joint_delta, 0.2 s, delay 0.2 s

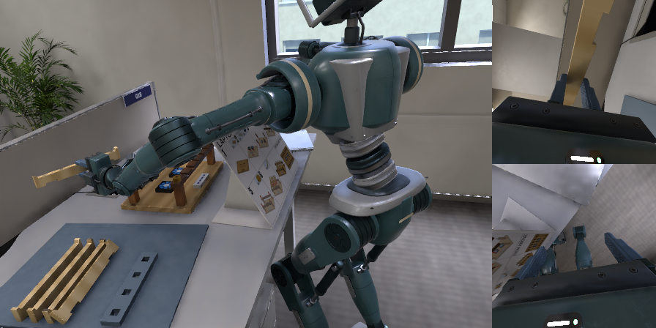R joints 90 43 -79 129 -84 98 -93, 327 -133 209, 0 0 -100, 0 -100 0, 110. L joints 90 102 -123 93 -68 -35 70, 441 671 193, 93 37 -1, -1 1 -100, 27. Torso joints 345. Base. Camera -617 766 605, 77 -48 -43, -56 -82 -9

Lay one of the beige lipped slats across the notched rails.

R500501500500500500500500 L466496533507240545713490 B500500500
